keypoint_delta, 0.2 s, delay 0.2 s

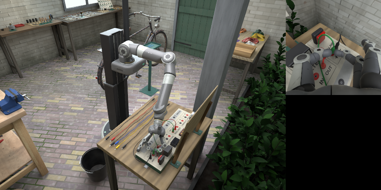R 74 977 733, -18 53 -83, -98 -14 13, 4, tips 0 -17 159, 30 94 177, 0 11 161, -30 95 176. Base. Camera 1039, 0 59 81, 100 -1 0

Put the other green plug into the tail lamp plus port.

R499506500494499501502500500t500516490i500500500m500477484r500499500 B500500500
